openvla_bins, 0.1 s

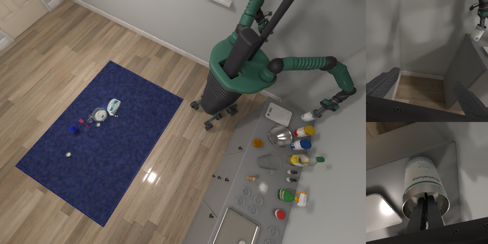R 1157 -62 1227, -27 64 72, 84 52 -15, 6. L 811 -804 1325, 67 63 40, -58 78 -25, 110. Base. Camera 2012, 4 -29 -95

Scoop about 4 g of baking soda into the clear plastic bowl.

128 128 129 128 128 128 1 128 128 128 128 128 128 255 128 128 128
